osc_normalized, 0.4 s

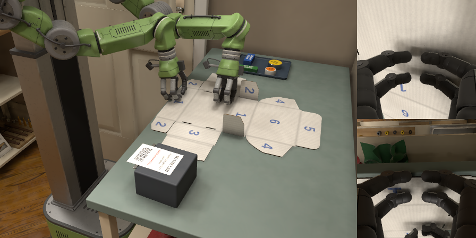R 378 31 0, 22 1 -98, -1 100 1, 12, tips 19 -14 129, 18 15 129, -18 15 131, -18 -15 131. L 548 35 9, 2 -39 -92, 1 92 -39, 11, tips 18 13 129, 18 -15 131, -18 -15 131, -18 13 130. Base. Camera 776 -931 597, -31 77 -55, 93 38 0

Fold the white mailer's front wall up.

[0.005, -0.006, 0.040, 0.006, -0.434, -0.003, 0.74, -0.005, -0.011, 0.004, 0.000, 0.000, 0.000, 0.000, 0.000, 0.000, 0.000, 0.000, 0.000, 0.000, 0.000, 0.000, 0.000, -0.003, 0.000, 0.67, 0.005, 0.014, 0.006, 0.000, 0.000, 0.000, 0.000, 0.000, 0.000, 0.000, 0.008, 0.005, 0.000, 0.000, 0.000]
